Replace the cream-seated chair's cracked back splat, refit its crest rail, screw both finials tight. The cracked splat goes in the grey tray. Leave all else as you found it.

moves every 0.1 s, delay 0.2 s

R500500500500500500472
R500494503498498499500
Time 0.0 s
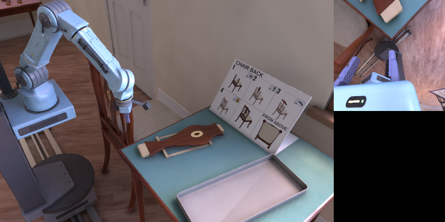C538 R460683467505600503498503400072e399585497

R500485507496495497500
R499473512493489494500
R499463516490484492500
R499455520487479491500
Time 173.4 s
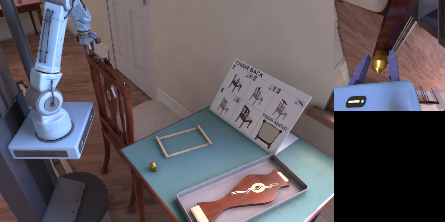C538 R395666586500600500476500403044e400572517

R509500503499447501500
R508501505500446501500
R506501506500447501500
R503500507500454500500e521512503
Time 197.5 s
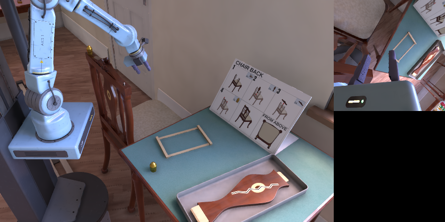C538 R483658523545588515589457485044e396565499

R512517453491500499500
R508518452491500500500
R506519451491499501500
R506518451491499501500
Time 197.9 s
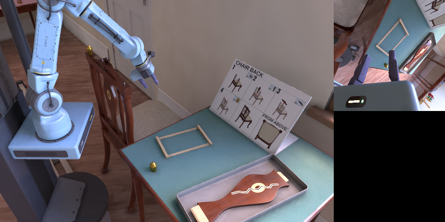C538 R490665502547588504588453492044e404567497

R506517452491500501500
R505518452492500502500
R505518453493499502500
R504518455493499502500
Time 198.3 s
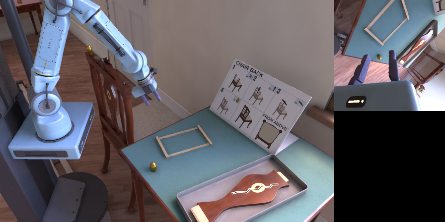C538 R493673481546589492589454500044e414570492

R502521458495498504500
R500525463498498508500
R498530468501498512500
R497533474503497515500
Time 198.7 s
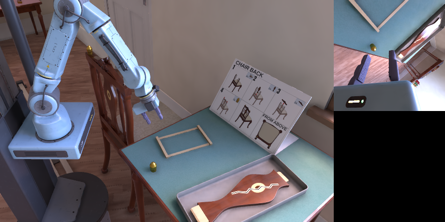C538 R494680464542590486591458505044e421573486

R496534474504496517500
R496534475505495516500
R495534476505495515500
R495531478505496514500
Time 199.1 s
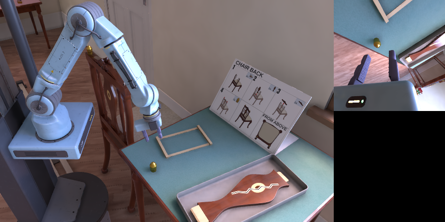C538 R493696449520598492598481509044e438584472

R496524484504497511500
R497516488503498507500
R499507494502499503500
R500502498
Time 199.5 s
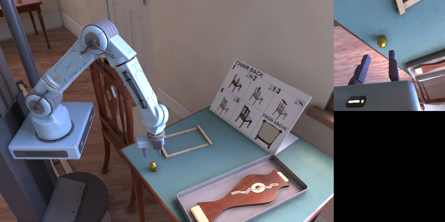C538 R491709441502600499599499514044e447593464

hold
hold
R501507501
R501515502
